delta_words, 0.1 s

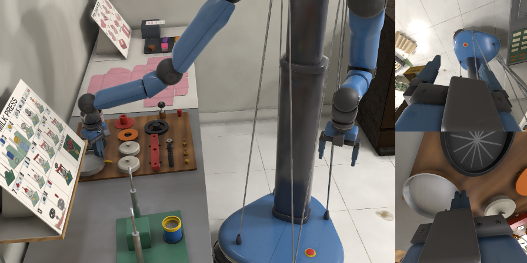R -442 1076 1452, 0 100 0, 58 0 81, 4. L 411 961 1214, 0 100 0, -90 0 43, 94. Base. Camera 1115, -3 57 82, 100 5 0

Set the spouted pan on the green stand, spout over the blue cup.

R right 9 up 24 near 4 tipaway 0 close 4 L right 0 B500500500
